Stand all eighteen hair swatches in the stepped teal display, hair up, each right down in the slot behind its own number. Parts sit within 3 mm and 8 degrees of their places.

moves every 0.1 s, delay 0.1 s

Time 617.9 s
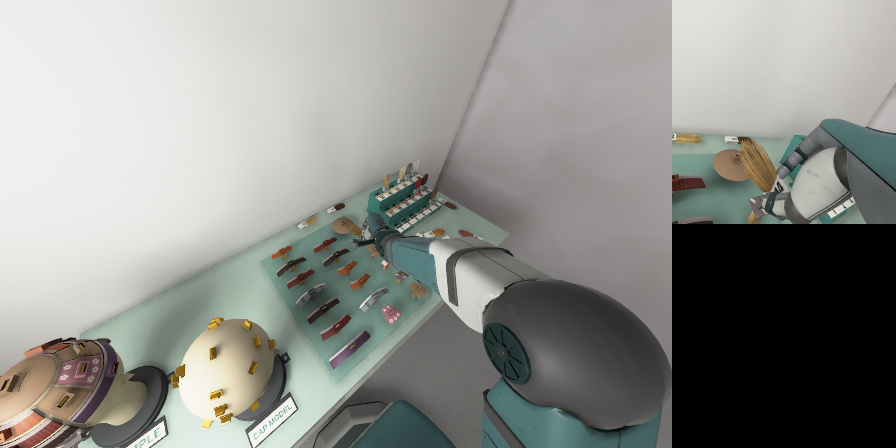C544 R504645376468590530505470595010t515528624i515564625m507544567e541550269 E545545

E407474
E443484
hold
hold
hold
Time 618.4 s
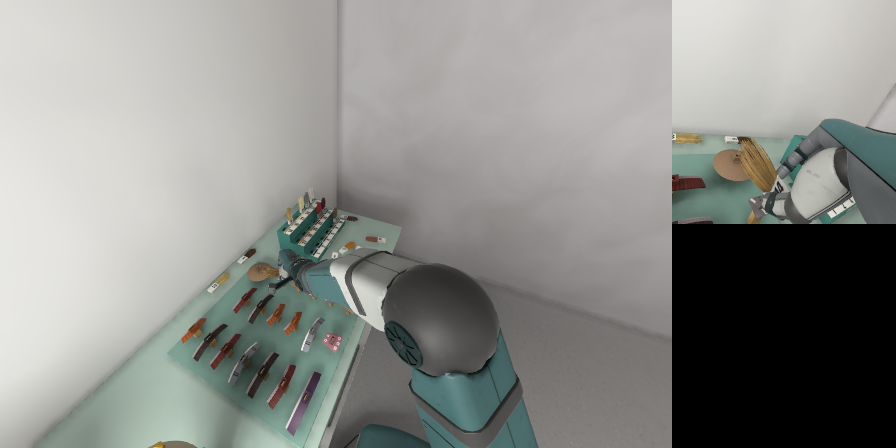C539 R457647368460590518474470592010t515528624i515564625m507544567e526552278 E526539

hold
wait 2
R499500514499503503500
R497500529498507507500
R497501540497511512500
R497500544496513516500i501495499
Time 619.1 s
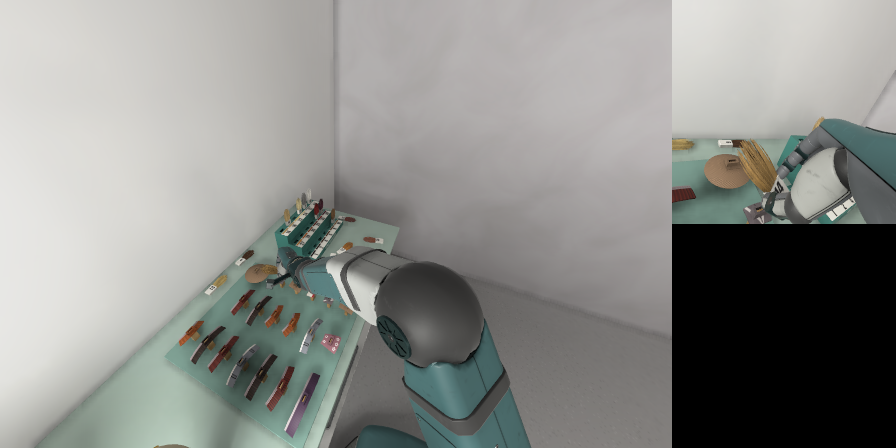C539 R455647376455587519482470594010t515528624i515564625m507544567e524556284 E526539

R497500546496514519500t501506499i501494499
R498501546496514520500t501507498i501493498m500501499
R498501545496514521500t501508498i501492498m500501498
R498501545496513522500t500509497i501491497m500501497
R498502546496513523500t500510497i501490497
